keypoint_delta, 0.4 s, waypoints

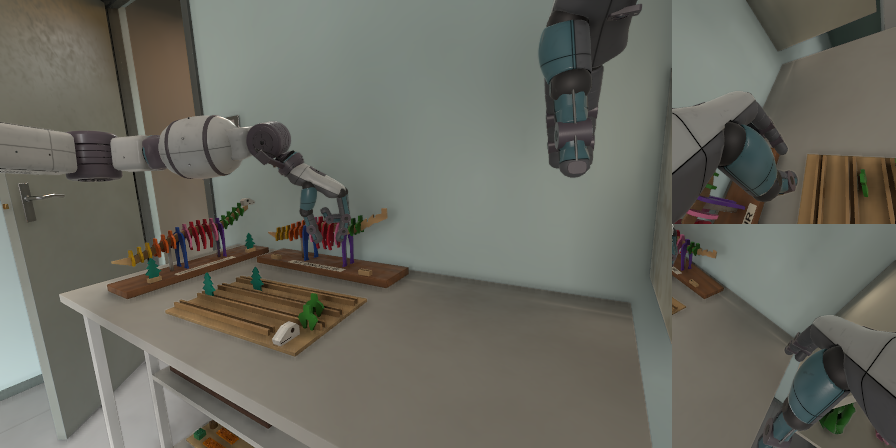R 234 12 358, 0 100 0, 51 0 86, 119, tips 21 -14 152, 30 130 154, 6 130 155. L -27 171 791, 2 100 0, -100 2 2, 15, tips 21 -33 153, 23 -82 155, 8 -54 93. Base. Camera 338, -1 18 98, 100 6 0

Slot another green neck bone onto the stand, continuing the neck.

R500500500 L466569421495500517495501483t500501500i499500499m500500500 B500500500
